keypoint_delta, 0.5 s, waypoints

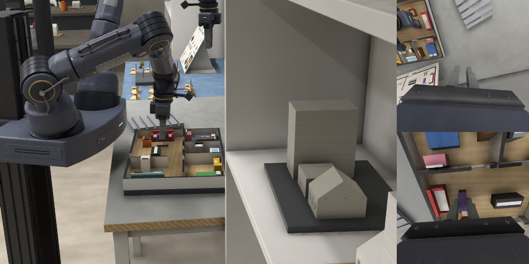R -135 641 1814, -7 100 0, 2 0 -100, 19. L 31 374 2038, 0 100 0, 25 0 97, 16. Base. Camera 709, -1 33 94, 100 2 0

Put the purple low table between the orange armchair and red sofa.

R498516500500500481499500519 L500500500 B500500500
